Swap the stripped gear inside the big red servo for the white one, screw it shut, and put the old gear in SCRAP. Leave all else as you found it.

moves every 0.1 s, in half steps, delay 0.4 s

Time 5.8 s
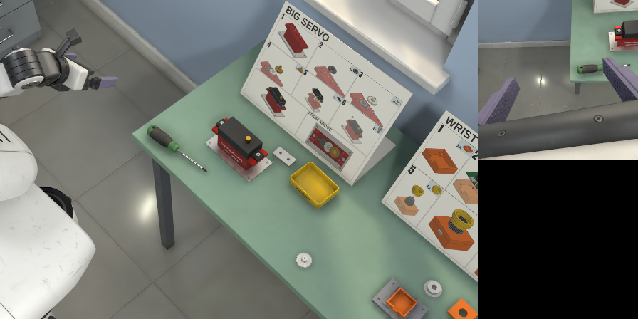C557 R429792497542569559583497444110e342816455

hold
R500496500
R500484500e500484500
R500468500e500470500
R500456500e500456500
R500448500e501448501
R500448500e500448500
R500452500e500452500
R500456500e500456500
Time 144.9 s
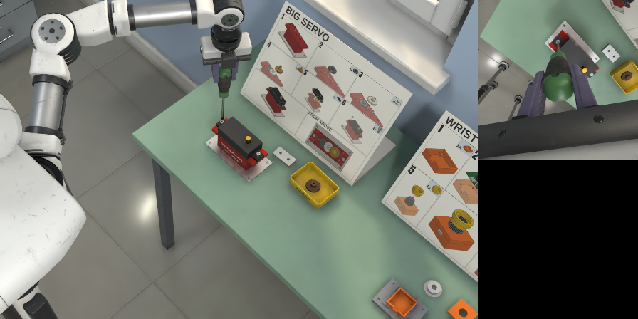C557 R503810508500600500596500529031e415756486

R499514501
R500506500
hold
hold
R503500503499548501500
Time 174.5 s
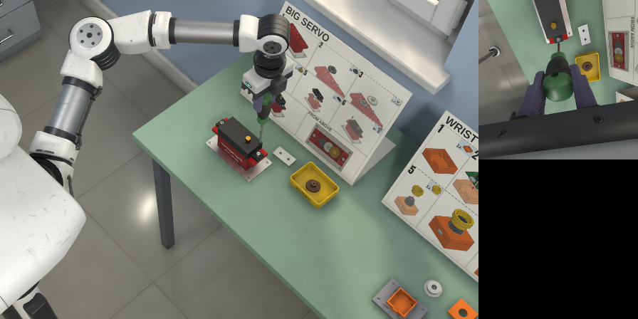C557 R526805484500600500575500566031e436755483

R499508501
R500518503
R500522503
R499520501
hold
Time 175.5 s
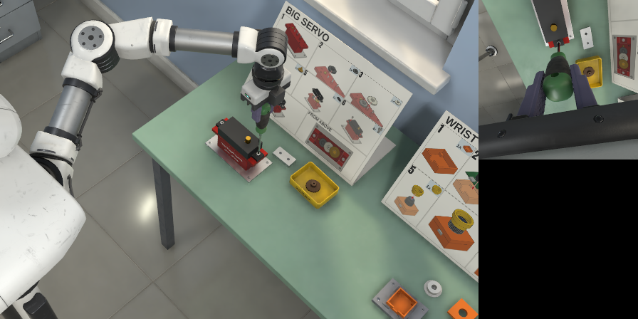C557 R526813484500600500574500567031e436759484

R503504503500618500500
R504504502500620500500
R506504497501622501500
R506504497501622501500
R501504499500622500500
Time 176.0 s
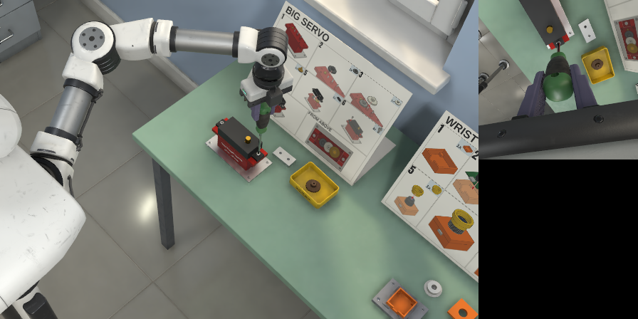C557 R526813484500600500593500538031e436761484

R502502496500620500500e500526506
R500502497500620500500
R500502497500620500500
R500502497500620500500
R500502494501622501500
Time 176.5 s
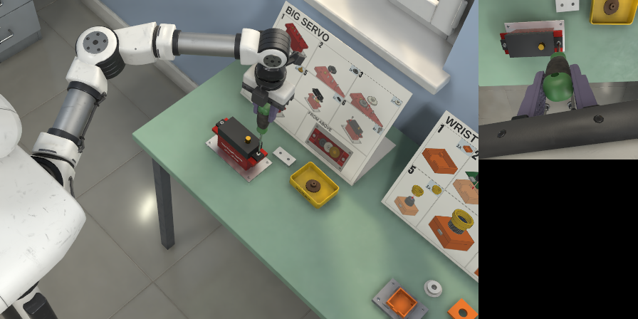C557 R527813484500600500575500433031e437765485

R499502496501622501500
R500502497500620503500
R500502497500620503500
R497502497501620501500
R494502500500620500500e491500503
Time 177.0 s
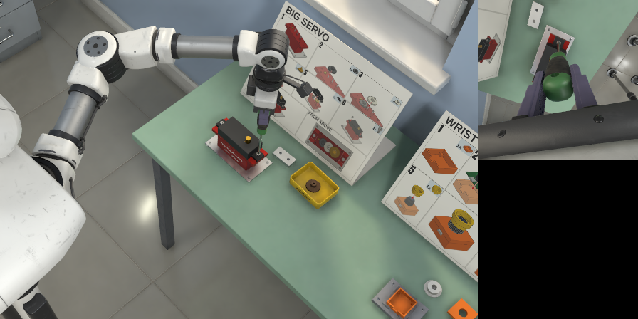C557 R527813483500600500473500404031e438770486

R497502503499620501500e494490500
R499502501500620503500
R497502500501620501500
R499502501501622501500
R499500501501612501500
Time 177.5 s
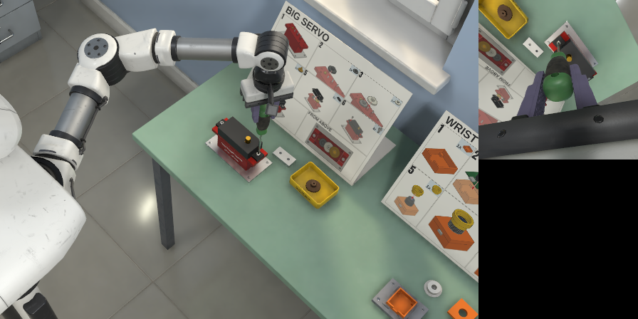C557 R526813482500600500402500482031e437772487

R497488503500570500500
R499478501500518500500e496472496
R501480499500456500500e496460493
R503492497500408500500e496466493
R503500500499386499500
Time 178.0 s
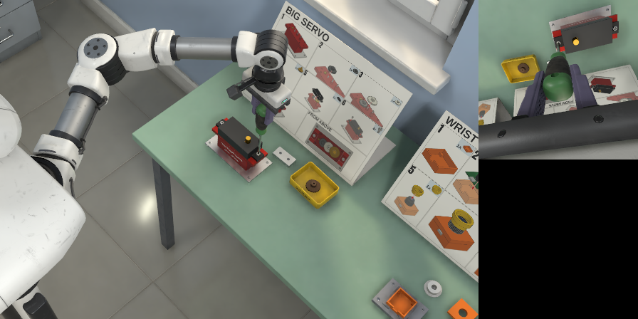C557 R526813483500600500438500579031e437772487

R503500500499380499500
R502498496500380497500
R500498497500382497500
R504500502499382499500
R503500503499380499500e506494497
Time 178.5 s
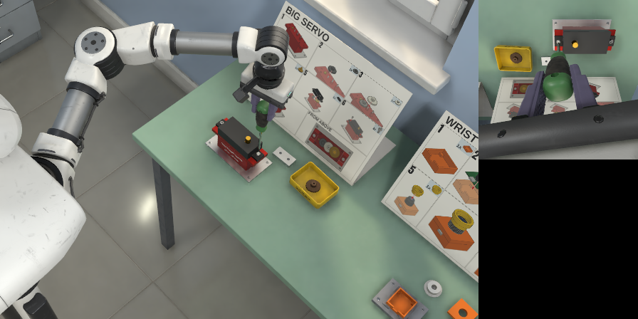C557 R526810483500600500410500544031e437765486

R504500502499380499500
R503500503499380499500
R501498504499382499500
R503500503500382500500
R503500503500380500500
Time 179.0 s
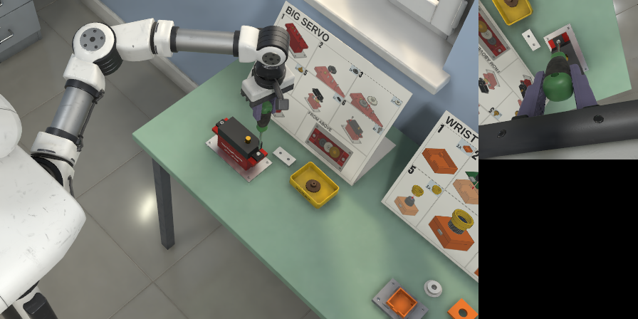C557 R527810483500600500420500439031e437761484

R497500503500380497500
R496498504500380497500e496498501
R497498506499380499500
R497500503499380499500e503498500
R499500501500382500500
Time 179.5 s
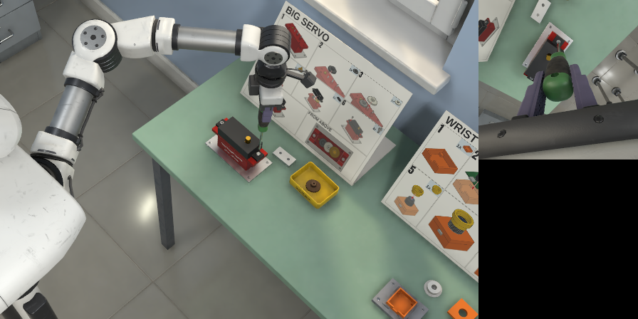C557 R527810483500600500518500402031e437756483

R497498500500382500500e500508503
R496498501499380499500
R494502500499380499500e494504503
R499500499500388500500e497508503
R500510497500430500500
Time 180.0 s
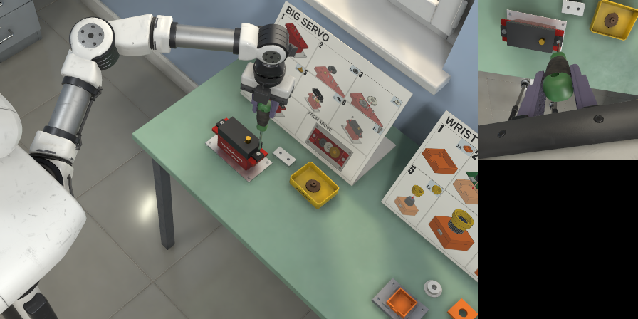C557 R526810484500600500596500472031e436755482

R499520499500474500500
R499518499
hold
R500500500
hold
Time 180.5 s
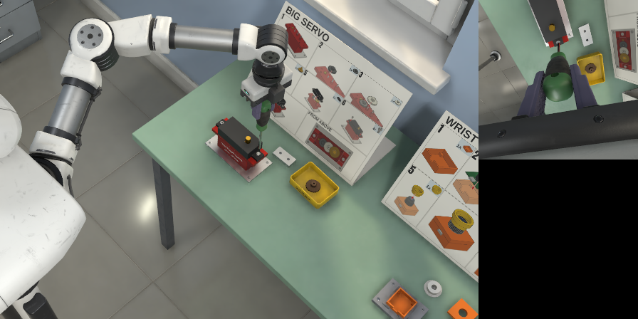C557 R526811484500600500578500563031e436757483

R500500500500508500500
R501500501500550500500
R501502501500594500500
R503502500501616501500
R504502499501620501500
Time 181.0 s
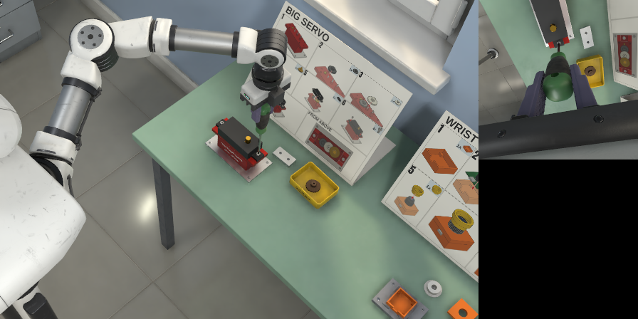C557 R526813484500600500576500564031e435757484

R504502499501620501500
R504502502499620501500
R504502502499620501500e505528506
R501502499500620500500
R503502494501620501500
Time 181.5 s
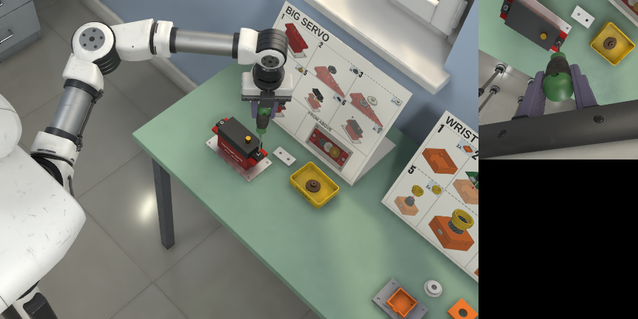C557 R526813484500600501599500490031e436761485

R503502494501620501500
R500502494501620501500
R497502497500620500500
R499502499499620501500
R500502497500620503500
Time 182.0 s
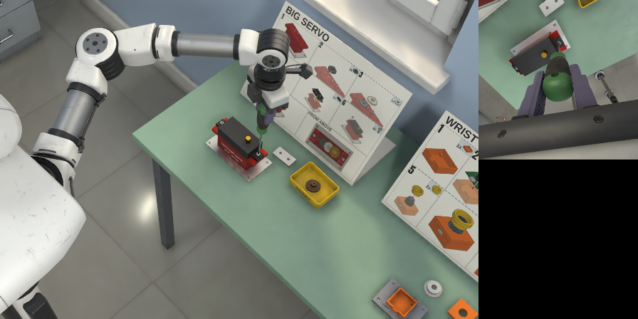C557 R527813484500600500535500406031e437767486

R497502497501620501500
R494502500500620500500
R494502500500620500500e498520504
R496502498501622501500e499504501
R496502501501622501500e499484499
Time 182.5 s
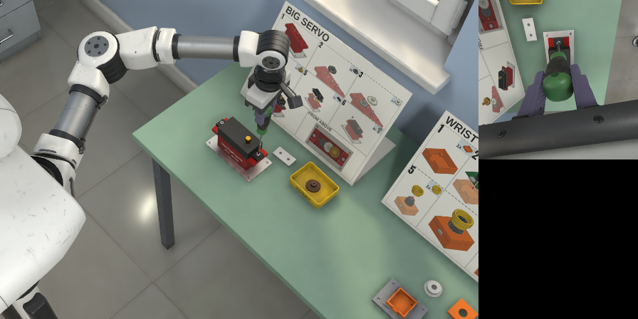C557 R527813483500600500432500427031e438770486

R498502504500620503500
R497502503501620501500
R500500503501612501500
R500490500501570501500
R501480499501518501500
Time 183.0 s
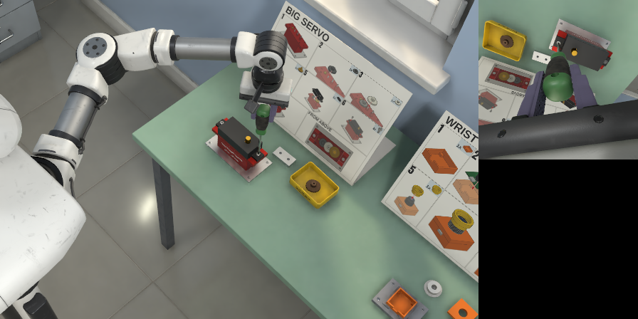C557 R526813482500600500405501530031e437771487

R500482497501456499500
R500492497500406497500
R501498499499384499500
R503500500499382499500
R504500499499382499500
